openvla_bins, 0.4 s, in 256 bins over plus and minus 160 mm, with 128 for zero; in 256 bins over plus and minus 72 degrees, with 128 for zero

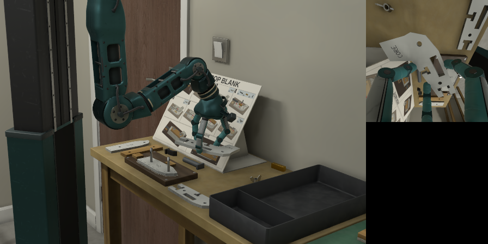R 68 64 1596, -13 92 38, -98 -6 -18, 61, tips 0 -34 153, 42 24 153, -29 17 153. Base. Camera 607, 1 -96 -27

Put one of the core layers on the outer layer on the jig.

81 115 136 128 152 126 79 128 128 128 128 128 128 128 128 128 128 128 128
